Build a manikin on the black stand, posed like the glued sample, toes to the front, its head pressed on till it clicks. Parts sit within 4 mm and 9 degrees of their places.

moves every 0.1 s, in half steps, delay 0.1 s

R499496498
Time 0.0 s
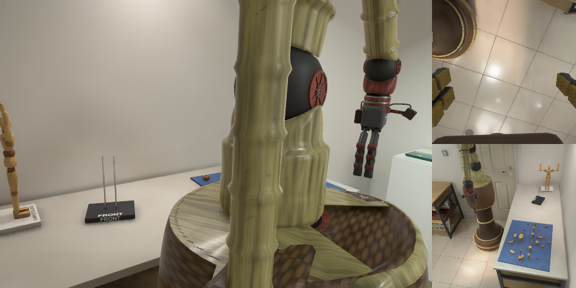C513 R607567465500600501553499585132e562418413

B500498500
B500494500
B500487500
B500481500
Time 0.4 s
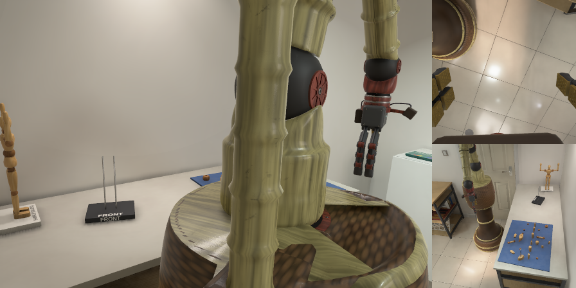C513 R608566466500600501553499585132e563418414

R501500502 B500474500
B499468500
B499462500
B499458500
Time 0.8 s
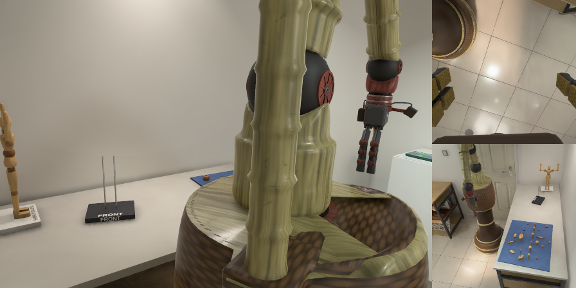C513 R614567476500600501553499585132e568419422

B500454500
B500451500
B499448500
B499447500
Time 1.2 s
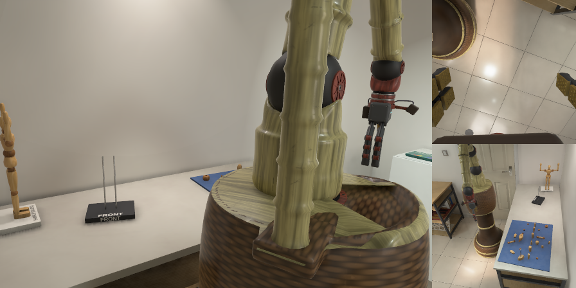C513 R625567494500600501553499585132e581419441

B499446500
B500446500
B499447500
B499449500
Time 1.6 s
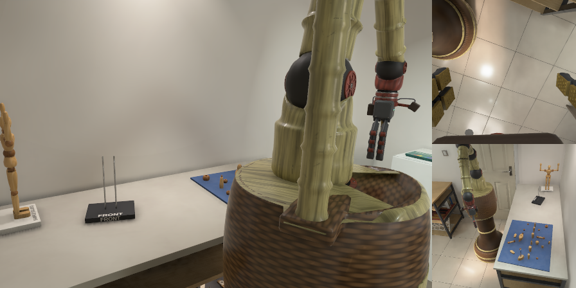C513 R637567512500600501553499585132e592418459

B499452500
B500456500
B500461500
B500466500
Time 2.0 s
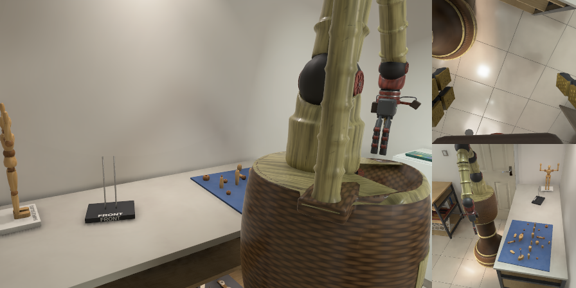C513 R646567525500600501553499585132e600418471

B500471500
B500477500
B499484500
B499491500
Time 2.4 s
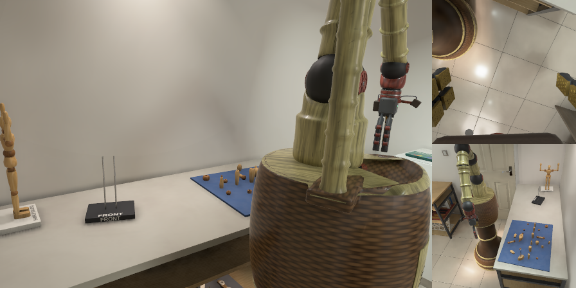C513 R652567534500600501553499585132e606418481

hold
hold
hold
hold
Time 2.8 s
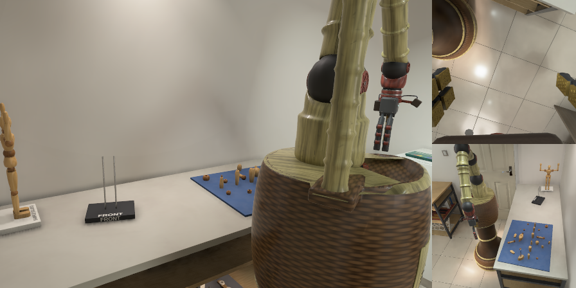C513 R653566535500600501553499585132e608418482

hold
R488500515500520500500
R473502531500540500500
R458518546500560500500
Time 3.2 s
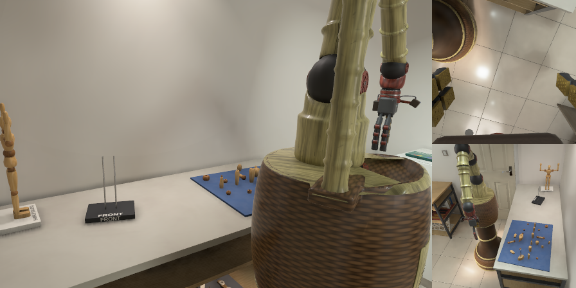C513 R651567537500600501560499580132e608419483

R450536557500570500500
R448548560500576500500
R448548562502576499460
R450548561502576499460
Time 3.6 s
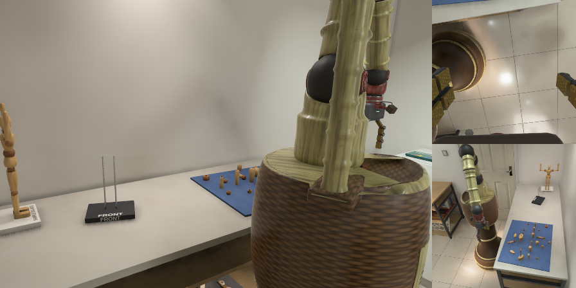C513 R642574548500600500591500542132e606423492

R451548558502576499460
R451546558502576499500
R449548559502576499460
R449548559502576499460
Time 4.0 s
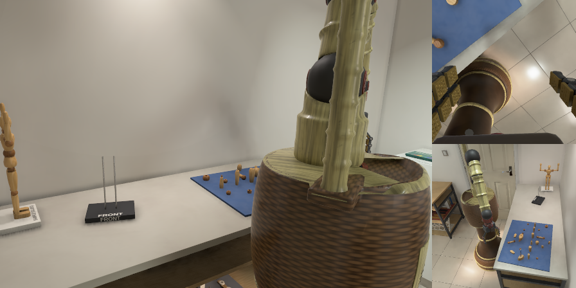C513 R631586562501600500599499483111e602433506

R451548558504576500460
R453546557508574498460
R454544555511572495467
R457540553512568489500
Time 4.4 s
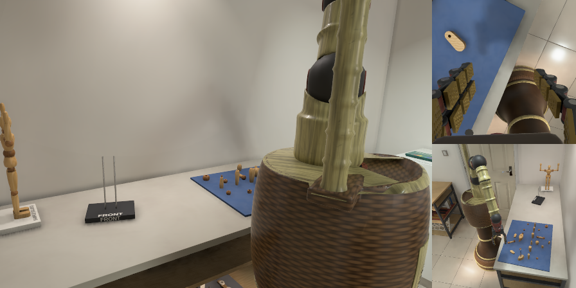C513 R622595573503600501581499441078e599439514

R460538549515564486500
R464534545517556480500
R467532541516552478500
R469530540514552475500
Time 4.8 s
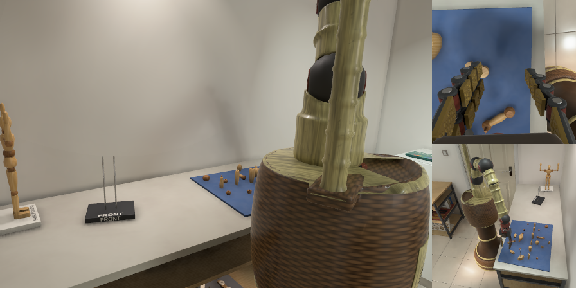C513 R614603583515599507549499413059e591447521

R471532540511552474500
R473532536508546476500
R480532528506536481500
R488524515505522488500
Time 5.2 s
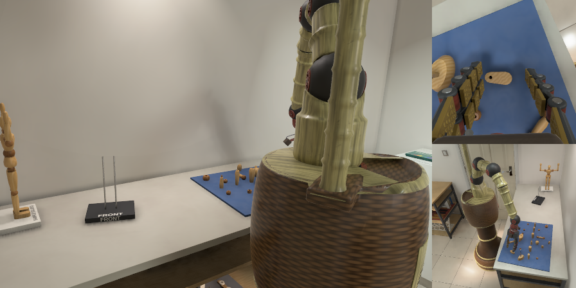C513 R608610591532595505516499401059e580458526

R496514504504510494500
R499504498
R502500495500500500500
hold
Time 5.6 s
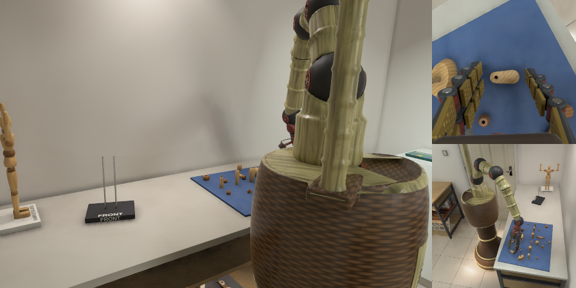C513 R607613593536593503509500400059e577464529

hold
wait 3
R501494497
R502492495
hold
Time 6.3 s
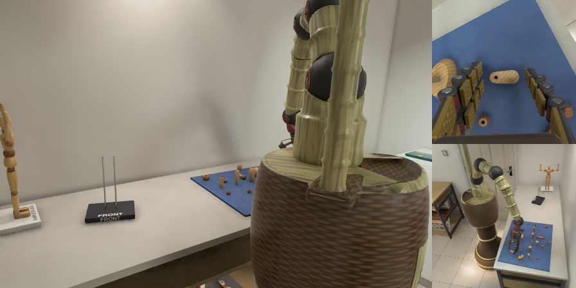C513 R607613593536593503509500400059e577464529

hold
hold
R497510499
R494524501
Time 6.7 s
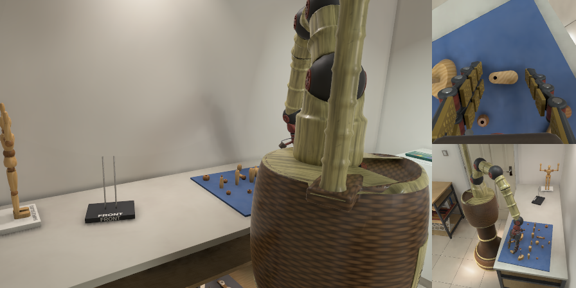C513 R607613592536593504509500400059e577464529

R495532498
R496524497501500502460
R498514496503500501460
R501506497502500499460
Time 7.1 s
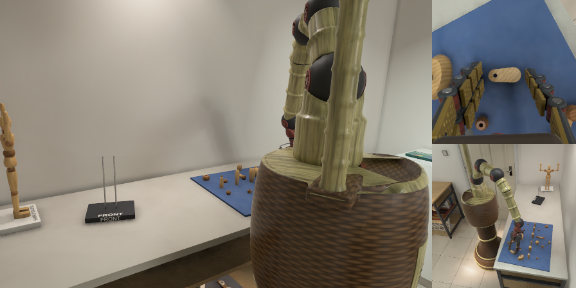C513 R606619593536593503509500400059e577468531

R501502497
hold
R501498497501500502460
R501496497501500502460
